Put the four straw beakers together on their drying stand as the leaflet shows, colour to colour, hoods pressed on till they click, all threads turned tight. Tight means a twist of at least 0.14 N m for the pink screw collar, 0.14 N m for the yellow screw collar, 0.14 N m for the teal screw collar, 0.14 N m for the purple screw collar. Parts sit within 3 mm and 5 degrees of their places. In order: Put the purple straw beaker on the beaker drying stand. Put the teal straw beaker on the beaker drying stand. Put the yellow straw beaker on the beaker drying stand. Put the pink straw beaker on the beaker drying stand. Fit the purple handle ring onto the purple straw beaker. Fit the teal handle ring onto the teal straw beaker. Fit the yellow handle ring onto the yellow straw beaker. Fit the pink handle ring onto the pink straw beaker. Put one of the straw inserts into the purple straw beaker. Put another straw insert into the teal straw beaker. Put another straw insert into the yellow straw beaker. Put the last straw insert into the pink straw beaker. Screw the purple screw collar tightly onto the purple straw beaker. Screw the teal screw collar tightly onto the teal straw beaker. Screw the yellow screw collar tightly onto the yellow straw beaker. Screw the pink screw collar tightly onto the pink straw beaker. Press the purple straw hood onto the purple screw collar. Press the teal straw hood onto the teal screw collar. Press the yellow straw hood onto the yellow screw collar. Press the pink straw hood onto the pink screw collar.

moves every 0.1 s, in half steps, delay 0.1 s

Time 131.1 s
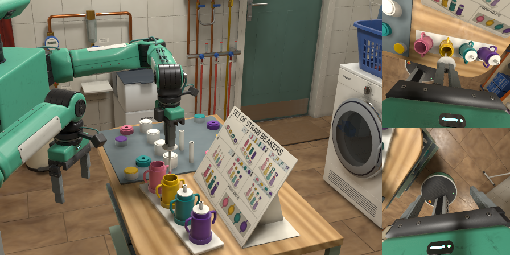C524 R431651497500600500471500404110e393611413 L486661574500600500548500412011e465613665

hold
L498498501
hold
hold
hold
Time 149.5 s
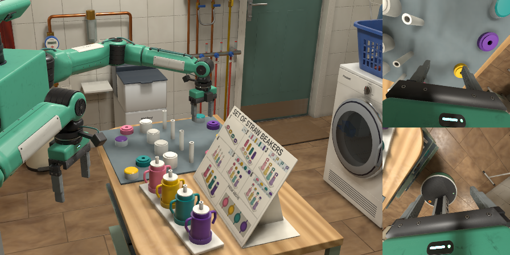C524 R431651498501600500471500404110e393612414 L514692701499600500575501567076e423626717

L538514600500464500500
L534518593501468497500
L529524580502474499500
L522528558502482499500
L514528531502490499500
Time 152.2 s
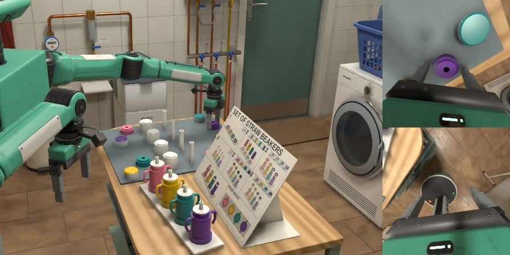C524 R431651498500600500471500404110e393612414 L526713730500600500546500589076e439637703

hold
hold
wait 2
L497496499500500500460
L497496499500500500460e508494494
L498496496500500500460
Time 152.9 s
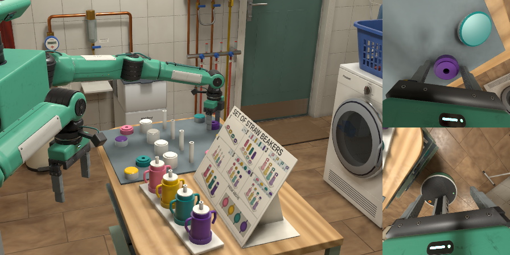C524 R431651498500600500471500404110e393612414 L526714730499600500546500589063e439637703

L498496496500500500490
L497496499500500500490
L497484499499500498490
L497466499
L495436496500498500500
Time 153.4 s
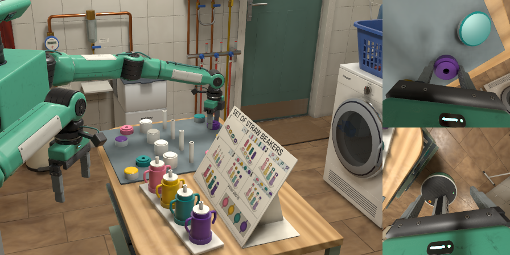C524 R431651498500600500471500404110e393612414 L526712730500600500546500589055e438635705

L494412489
L491398471500494500500
L487400450500490500500
L481410431500486500500e473460526
L478422416500482500500
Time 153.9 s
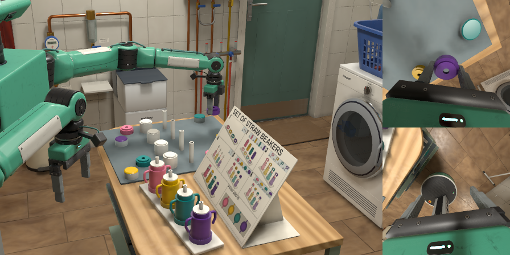C524 R431651498500600500471500404110e393612414 L525692725500600500543500591055e432627710

L476436404498480501500
L478444396498478501500
L479454393499476503500
L478458391499472503500
L479464389498470501500e512490493
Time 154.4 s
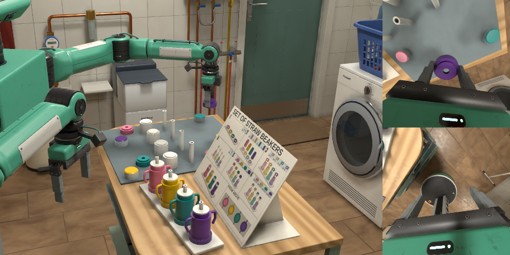C524 R431651498500600500471500404110e393612414 L519675698500600501523499597055e427621715

L480470386498468501500e516488487
L480474386498466501500e525490482
L482476385498464501500e529490478
L483478387498462501500
L485480386498460501500
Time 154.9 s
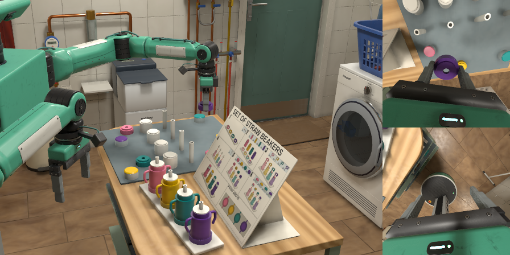C524 R431651497500600500471500404110e393612414 L515669672500600500496500600055e431619712

L484484389498458501500
L485484386500456500500
L485486388500456500500
L488488384500454500500e551488448
L489490386498452501500
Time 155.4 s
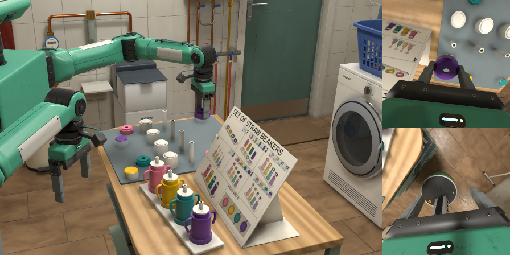C524 R431651497500600500471500404110e393612414 L511664640500600501455499589055e444617700

L489488386497452499500
L490492388497454499500
L492492387499454498500
L493492386500454500500e551488421
L493492386500456500500
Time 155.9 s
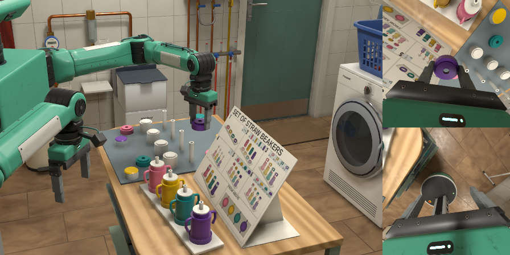C524 R431651497500600500471500404110e393612414 L509663613500600500425500566055e454616687

L494494387498458501500
L494498387497460499500
L496496386499462498500
L499496387499464498500e533492401
L499498387500466500500e526490400
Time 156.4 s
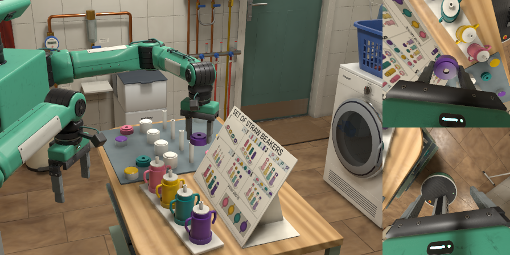C524 R431651497500600500471500404110e393612414 L508662583500600500406500534055e465614665

L499500387500468500500
L500504389499472498500
L503508390499474498500
L503516392499476498500
L503522392497476499500e501512386
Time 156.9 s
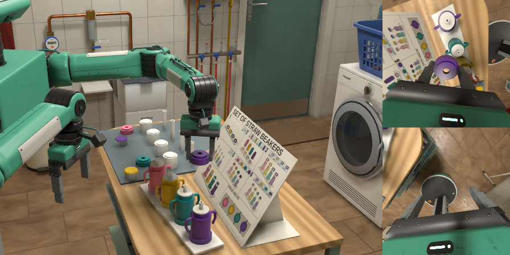C524 R431651497500600500471500404110e393612414 L509663553500600501400500507055e470614637

L503534408497480499500e496516400
L503542428499484498500e492522418
L502544458e492522447
L501536481499496498500
L501518497
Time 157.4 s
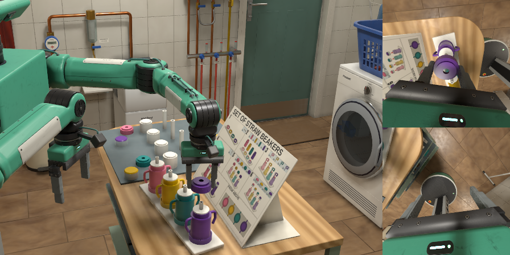C524 R431651497500600500471500404110e393612414 L510672531500600501400500491055e469618615

hold
hold
hold
hold
hold
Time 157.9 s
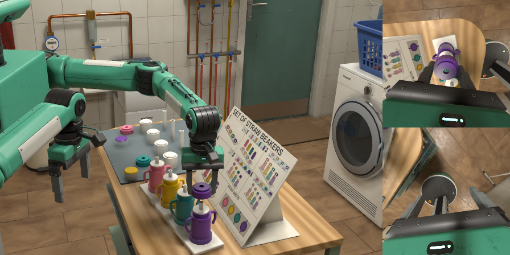C524 R431651497500600500471500404110e393612414 L510675530500600500401500490055e469619614

L497498504
L497500506
hold
L498498505
hold
hold
